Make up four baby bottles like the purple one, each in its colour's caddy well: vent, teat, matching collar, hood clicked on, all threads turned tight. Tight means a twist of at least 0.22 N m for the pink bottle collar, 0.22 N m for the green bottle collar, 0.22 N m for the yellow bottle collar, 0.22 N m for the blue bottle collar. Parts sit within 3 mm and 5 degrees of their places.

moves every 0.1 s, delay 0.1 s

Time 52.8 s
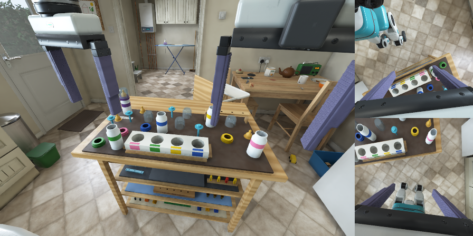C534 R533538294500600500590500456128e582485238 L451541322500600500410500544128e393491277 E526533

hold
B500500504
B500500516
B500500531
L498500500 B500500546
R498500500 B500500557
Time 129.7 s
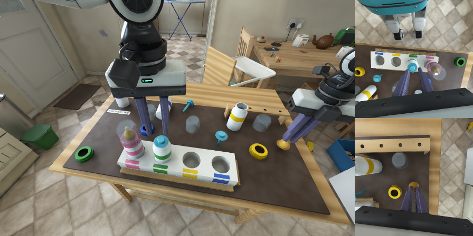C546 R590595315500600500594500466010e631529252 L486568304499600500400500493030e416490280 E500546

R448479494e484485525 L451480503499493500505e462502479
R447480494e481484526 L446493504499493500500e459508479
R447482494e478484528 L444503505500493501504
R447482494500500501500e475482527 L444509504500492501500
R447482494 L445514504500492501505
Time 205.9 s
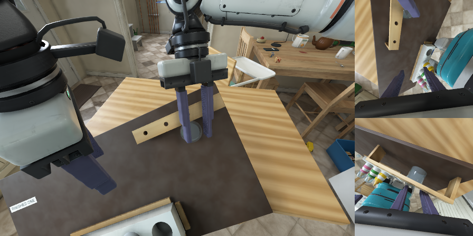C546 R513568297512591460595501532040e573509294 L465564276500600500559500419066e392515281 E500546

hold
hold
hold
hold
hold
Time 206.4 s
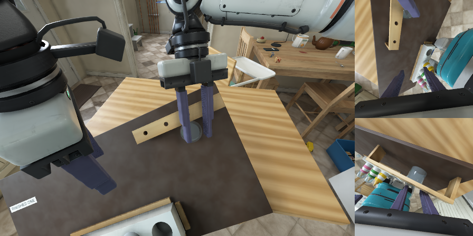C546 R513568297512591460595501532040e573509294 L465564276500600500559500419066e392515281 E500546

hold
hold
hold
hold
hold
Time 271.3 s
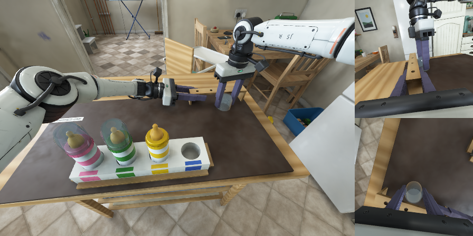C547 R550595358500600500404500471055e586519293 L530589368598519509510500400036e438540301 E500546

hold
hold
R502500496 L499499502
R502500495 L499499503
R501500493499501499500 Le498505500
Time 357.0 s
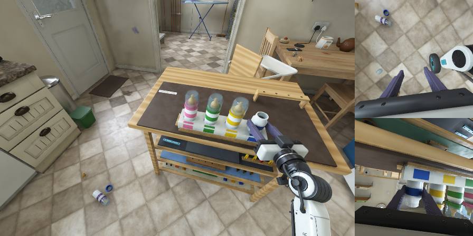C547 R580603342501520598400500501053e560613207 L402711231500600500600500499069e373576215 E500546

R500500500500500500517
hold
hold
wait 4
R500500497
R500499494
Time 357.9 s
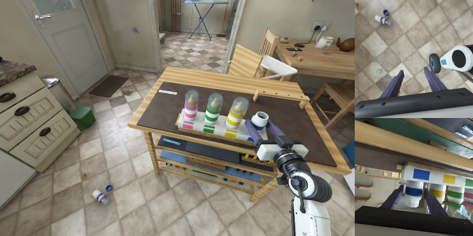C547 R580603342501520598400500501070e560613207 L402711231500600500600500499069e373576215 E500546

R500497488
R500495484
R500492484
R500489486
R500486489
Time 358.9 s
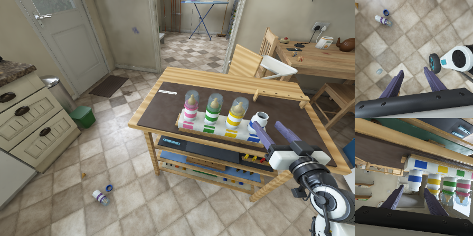C547 R580594331501520598400500501070e559611200 L402711231500600500600500499069e373576215 E500546

hold
hold
L502504499
L504510498500500500495
L507519497e512517492
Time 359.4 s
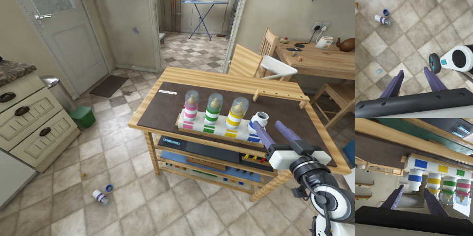C547 R580593331501520598400500501070e559611200 L403712231500600500600500500069e373576215 E500546

L509526496500500500491e518524488
L511529494e522526488
L511529495500500500487e524526490
L511529495e525525492
L511529495501500500497e526524494
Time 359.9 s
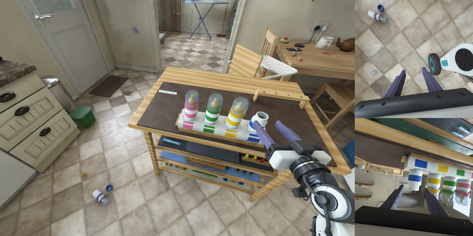C547 R580593331501520598400500501070e559611200 L408726228500600499600500500056e383589210 E500546

L510526496e524521497
L508522497e521518500
L506517498
L505513498
L504509498
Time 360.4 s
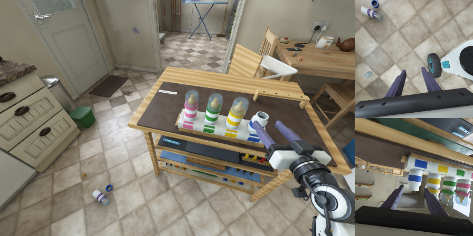C547 R580593331501520598400500501070e559611200 L413739226500600500600500500053e395599209 E500546

L502505499500500500497
L500502500
hold
hold
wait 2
B500500497
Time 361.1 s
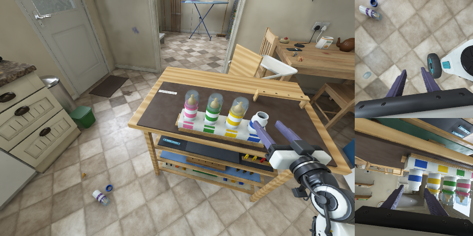C547 R580593331501520598400500501070e559611200 L413741226500600500600500500050e398601210 E500546

B500500490
B500500480
R501500500 B500500468
L501500501 B500500458
R501500499 B500500449
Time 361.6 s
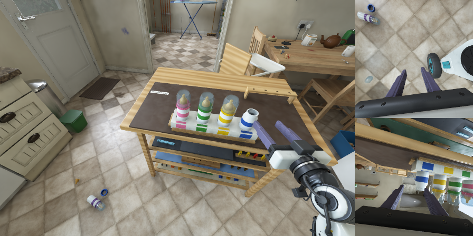C547 R580593331501520598400500501070e559611201 L413741226500600500600500500050e398601208 E500546

B500500441
B500500434
R501500500 L500500500 B500500429
B500500425
R500501500500501500500 B500500422
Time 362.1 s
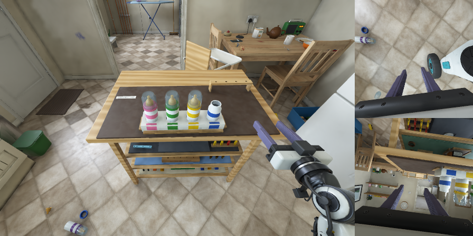C547 R581593331501520598400500501070e560611201 L414741226500600500600500500050e398601207 E500546

B500500421
R500500500 B500500422
B500500424
B500500428
B500500433
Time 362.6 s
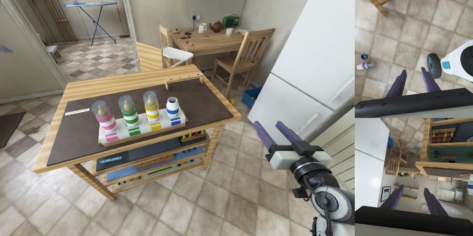C547 R581593331501520598400500502070e559611200 L414741226500600500600500500050e398601210 E500546

B500500439
B500500447
B500500457
R499500501 B500500467
B500500477
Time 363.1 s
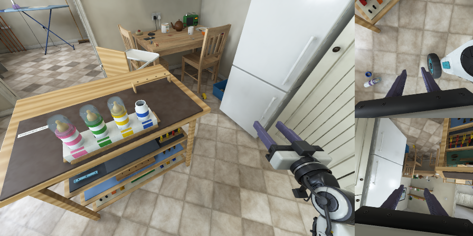C547 R580593331501520598400500501070e559611200 L414741226500600500600500500050e398601210 E500546

B500500487
R499500500 L500500499
hold
hold
R500499500500499500500
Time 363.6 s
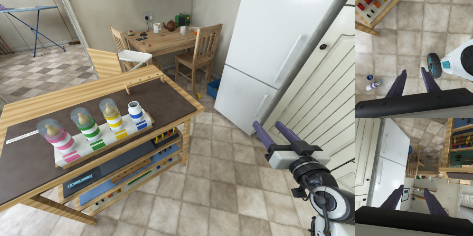C547 R580593331502520598400500502070e558611200 L414741226500600500600500500050e398601210 E500546

hold
hold
hold
R502506498498500500500
R506514495496500500494
R511527491494500500500
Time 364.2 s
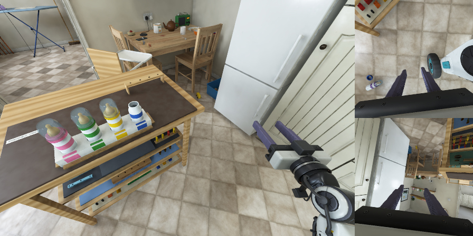C547 R580594330501521598400500501070e559611200 L414741226500600500600500500050e398601210 E500546

R515538487491500500490
R517543484489500500500
R516544483489500500496
R514544482489500500500
R513543481489500500497
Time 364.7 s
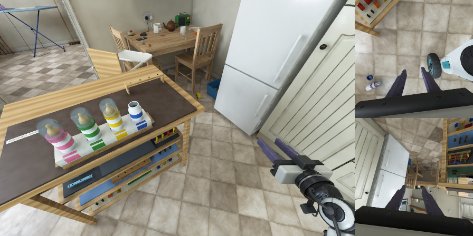C547 R588614323501537593400500501056e565608192 L414741226500600500600500500050e398601210 E500546

R512543480489500500500
R511543479489500500500
R510542477489500499500
R509541476489500500497
R507542475488500500500
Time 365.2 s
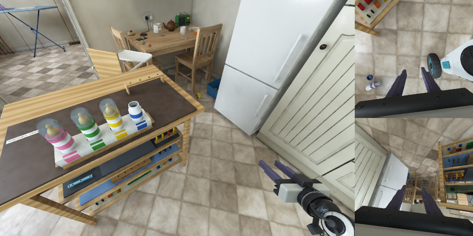C547 R594637312500555584400500500053e569604185 L414741226500600500600500500050e398601210 E500546

R505542475488500500500
R503541473489500500500
R502540472489500500500
R501540471488500500500
R500540470488500500500
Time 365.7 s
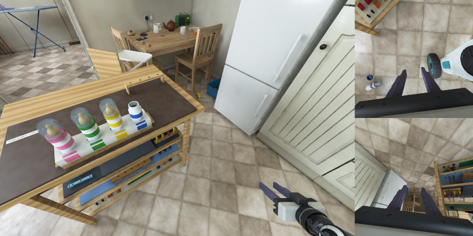C547 R597659298500571570400500500050e570602181 L414741226500600500600500500050e398601210 E500546

R499539469488500500500
R498538467488500500500
R498537467488500500500
R498537466488500500500
R497536466488500500500
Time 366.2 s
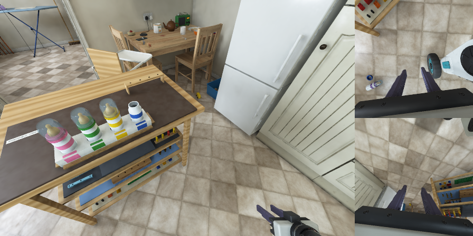C547 R596681281500585553400500500050e569601179 L414741226500600500600500500050e398601210 E500546

R497535466488500500500
R496534467488500500500
R496533467489500499500
R496533466489500499500
R496533466490500500500
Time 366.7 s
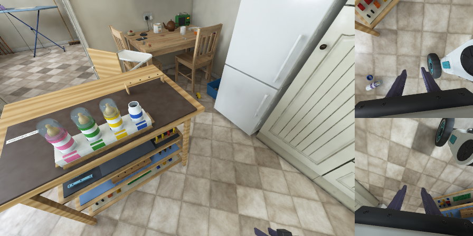C547 R594702260500595532400500500050e566601179 L414741226500600500600500500050e398601210 E500546

R496532467490500500500
R496532468491500500500
R495532469491500500500
R494533469492500500500
R492534470492500500500
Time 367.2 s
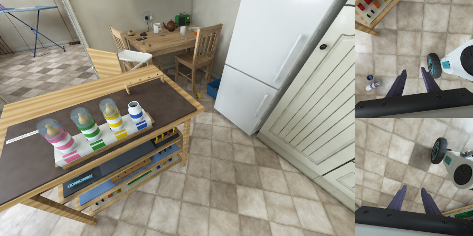C547 R592718244500599516400500500050e566603182 L414741226500600500600500500050e398601210 E500546

R492534471492500500500
R493531474493500500500
R493527477495500500500
R494521483496500500500
R496516487497500500500
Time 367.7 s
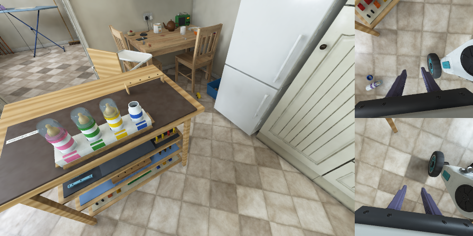C547 R587737228500600503400500500050e566607190 L414741226500600500600500500050e398601210 E500546

R498511491498500499500
R498507494
R499503498499500500500
hold
R500500500
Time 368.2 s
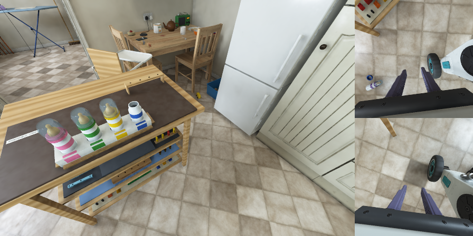C547 R586741225500600500400500500050e566609193 L414741226500600500600500500050e398601210 E500546

hold
hold
B500500496
B500500488
B500500479
B500500470
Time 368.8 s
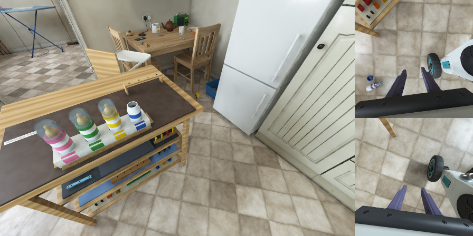C547 R586741225500600500400500500050e566609192 L414741226500600500600500500050e398601211 E500546

R500500499 B500500462
L500500501 B500500454
R500500500500501500500 B500500447
R501500500 B500500440
B500500435
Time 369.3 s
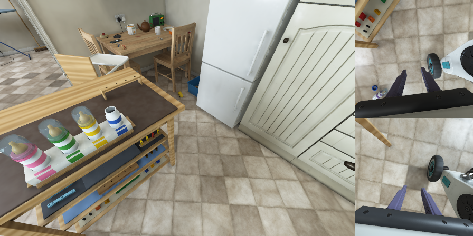C547 R586741225500600500400500500050e566609193 L414741226500600500600500500050e398601210 E500546

B500500430
B500500426
B500500422
B500500420
B500500419
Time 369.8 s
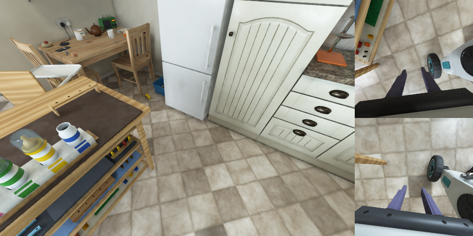C547 R586741225500600500400500501050e566609193 L414741226500600500600500500050e398601210 E500546

B500500418
B500500419
B500500420
B500500423
B500500426
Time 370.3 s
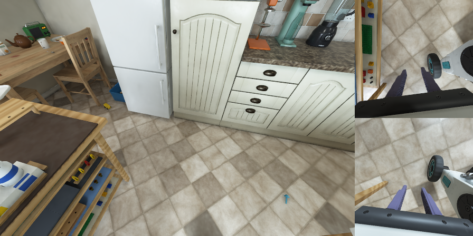C547 R586741225500600500400500501050e566608191 L414741226500600500600500500050e398601213 E500546

B500500430
B500500435
B500500442
B500500448
B500500455
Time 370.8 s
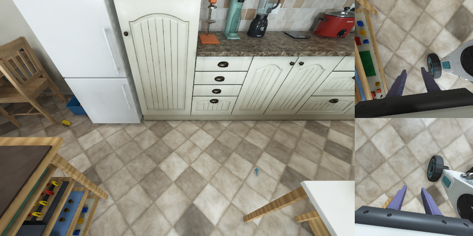C547 R586741225500600500400500501050e566608191 L414741226500600500600500500050e398601212 E500546

B500500463
B500500471
B500500480
B500500489
R499500501500499500500 L500500499
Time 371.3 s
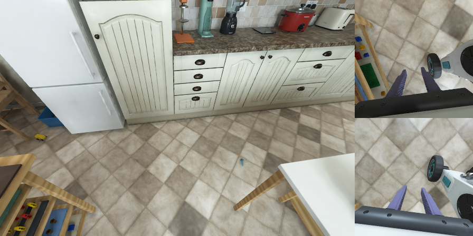C547 R586741225500600500400500501050e566608192 L414741226500600500600500500050e398601210 E500546

hold
hold
hold
B500500503
B500500515
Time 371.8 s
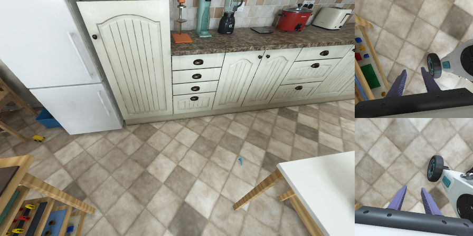C547 R586741225500600500400500500050e566609193 L414741226500600500600500500050e398601210 E500546

B500500532
L500500499 B500500544
B500500543
R500500500 B500500530
B501500512
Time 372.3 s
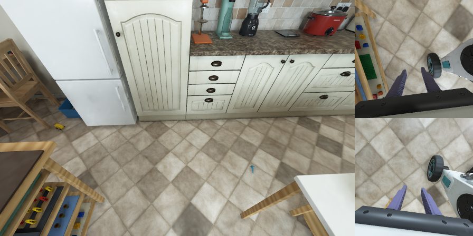C547 R586741225500600500400500500050e566609192 L414741225500600500600500500050e398601211 E500546

L500500501 B505500501
B512500498
R500500500 B521500499
B529500500
B536500500
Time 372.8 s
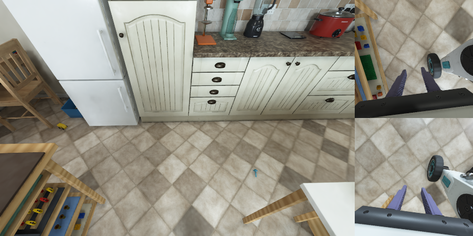C546 R586741225500600500400500500050e566609193 L414741226500600500600500500050e398601210 E500546

B543500500
B549500501
B554500501
B559500501
B563500500
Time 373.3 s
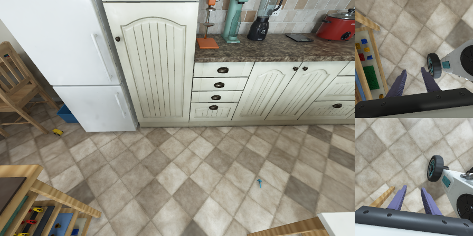C546 R586741225500600500400500500050e566609193 L414741226500600500600500500050e398601210 E500546

B566500500
B569500500
B570500501
B571500501
B570500501
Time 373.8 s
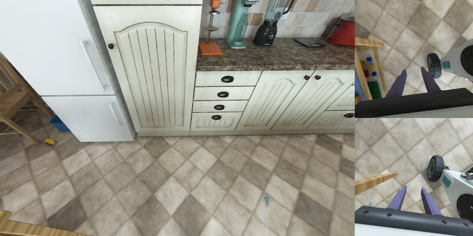C547 R586741225500600500400500500050e566609193 L414741226500600500600500500050e398601210 E500546

B569500500
B567500500
B564500501
B560500501
B555500500
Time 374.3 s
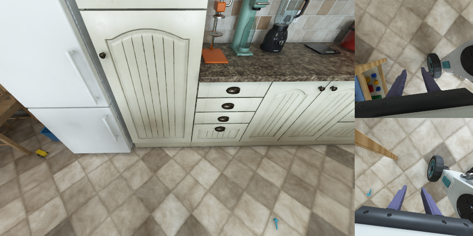C547 R586741225500600500400500500050e566609189 L414741226500600500600500500050e398601206 E500546

B550500500
B544500500
B538500501
B530500500
B523500500
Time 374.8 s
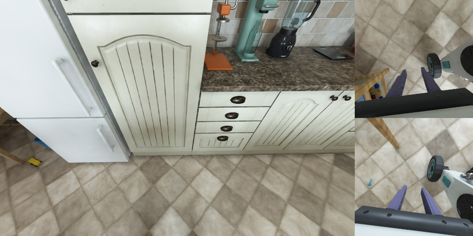C547 R586741225500600500400500500050e566609191 L414741226500600500600500500050e398601208 E500546

B515500500
B507500500
B502500497
B500500489
B500500478
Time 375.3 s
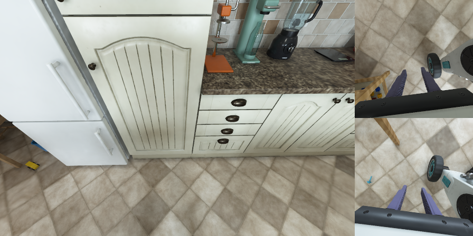C546 R586741225500600500400500500050e566609193 L414741226500600500600500500050e398601210 E500546

L500500501 B500500466
R500500499 B500500457
B500500448
B500500441
L500500501 B500500434
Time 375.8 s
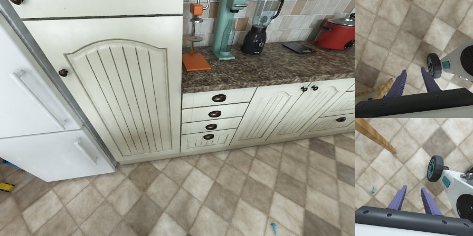C547 R586741225500600500400500500050e566608194 L414741226500600500600500500050e398601208 E500546

B500500429
B500500425
B500500422
B500500421
B500500421
